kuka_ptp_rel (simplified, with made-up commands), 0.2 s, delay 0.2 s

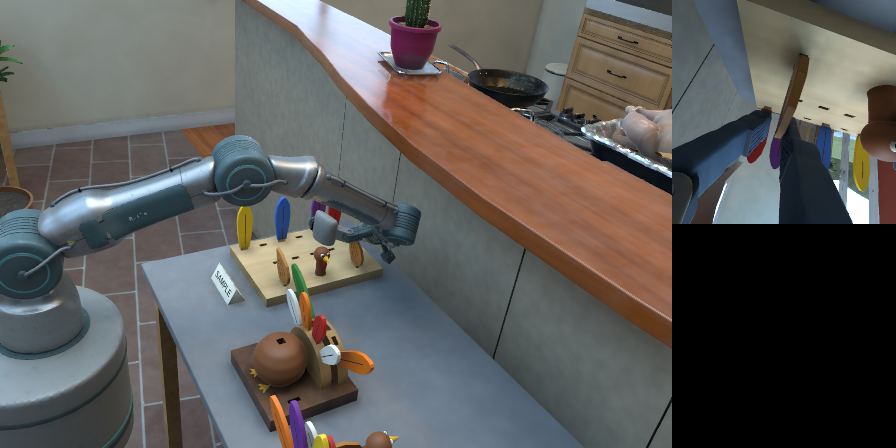R joints 45 64 55 53 81 -121, 662 -348 95, 45 67 -59, -83 55 -1, 18. Torso joints 49. Base. Camera -542 -868 912, 78 36 -52, 47 -88 9

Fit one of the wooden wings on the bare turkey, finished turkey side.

PTP_REL {A1 -0.03, A2 0.12, A3 -0.26, A4 -0.01, A5 0.06, A6 0.13}
GRIP(0.0)
